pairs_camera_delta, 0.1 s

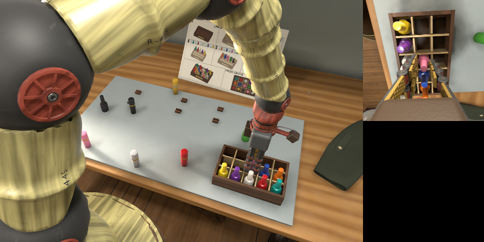R 224 132 882, 1 69 72, 36 -68 64, 27. Base. Camera 820, -1 -69 -72

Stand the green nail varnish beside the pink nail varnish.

position x=+0 y=+0 z=-1 rotation rx=+0.0 ry=+0.0 rz=+0.0 | base forward=+0 left=+0 turn_left=+0.0
